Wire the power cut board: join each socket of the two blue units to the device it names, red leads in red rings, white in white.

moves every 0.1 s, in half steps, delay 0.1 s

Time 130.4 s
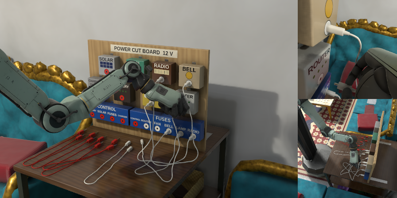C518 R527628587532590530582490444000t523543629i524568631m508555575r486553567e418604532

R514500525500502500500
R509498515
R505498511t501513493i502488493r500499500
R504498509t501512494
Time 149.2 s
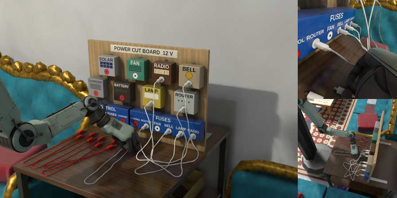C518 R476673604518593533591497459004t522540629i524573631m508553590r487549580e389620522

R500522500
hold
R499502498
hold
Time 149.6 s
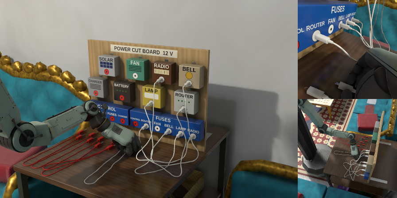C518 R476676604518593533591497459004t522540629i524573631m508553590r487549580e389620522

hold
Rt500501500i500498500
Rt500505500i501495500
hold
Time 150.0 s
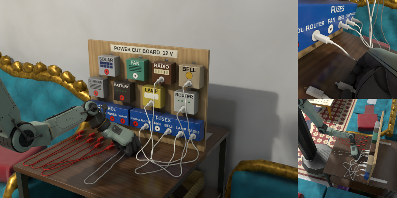C518 R476676604518593533591497459002t522541629i524571631m508553590r487549580e389620522

Rt500504500i501495500
Rt501507496i501492496m500500498r500500498
Rt502515491i503485491m500499496r500500496
Rt503522486i504479486
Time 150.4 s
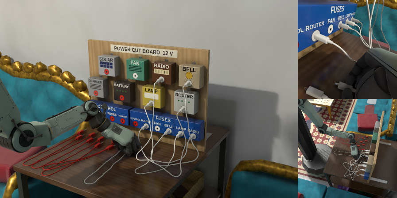C518 R476676604518593533591497459000t522544629i525569631m508553588r487549578e389620522

Rt503521488m500500496r500500496
Rm500500496r500500497
Rt503519489i503481488m500500496r500500497
Rt502515492i502484491m500500496r500501497
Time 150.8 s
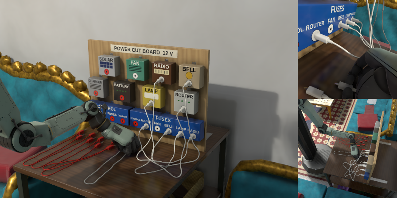C518 R476676604518593533591497459000t522544628i525569631m508552583r487549574e389620522

Rt502511495i502488494m500500496r500501497
Rt502510495i502489494m500500496r500501497
Rm500500496r500501497
R500498500m500501497r500501497
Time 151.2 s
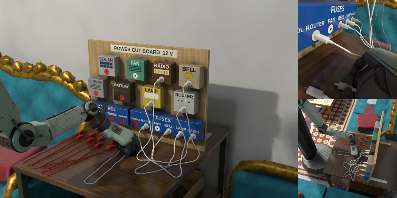C518 R476676604518593533591497459000t522544629i526569631m508552578r486550570e389620522

R499486498
R497468495m500502499r500501498
R496446491
R498428492
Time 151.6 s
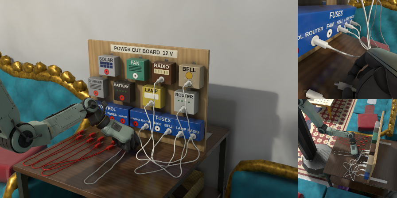C518 R475669603518593533591497459000t522544629i526569631m508554576r486551567e388621521

R511418506t502511494i501488493
R524420513t502513493i501486492
R523442492500502500500t502514492i501485491
R511466462499504498500
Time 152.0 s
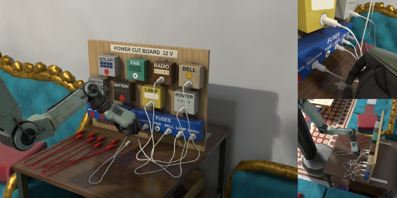C518 R479653603518592533591497458000t522544629i524569631m508554576r486551567e391620523

R483484435499504498500t502516492i503484491
R463494420502506499500t503517491i504483490
R467504416502508499500t502514492i502485491
R489508424502508499500t503516491i501484490
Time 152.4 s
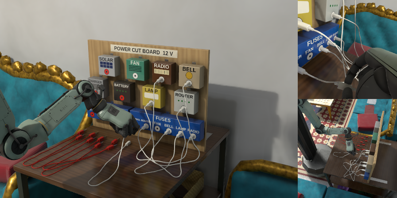C518 R474651586521592533589496454000t522544629i524569631m508554576r486551567e384624511

R527510459500508500500t503519490i504482489
R560510501500506500500t503520489i504481488
R567506544500506500500t504522487i505479486
R556504573500508500500
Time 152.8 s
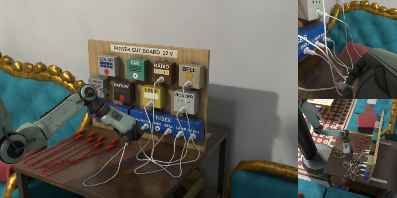C518 R484653585522592533586497450000t522544629i524569631m508554576r486551567e388623514

R550500583502508499500
R550502578501506497500
R546512551
R540522525
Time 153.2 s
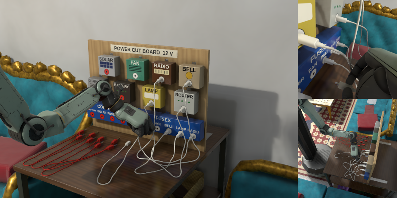C518 R495654600524592532584496446000t522544629i524569631m508554576r486551567e399615528

R523518507502500499500
hold
Rt503520488i504480487
Rt502516491i503484490m500500499r500501499
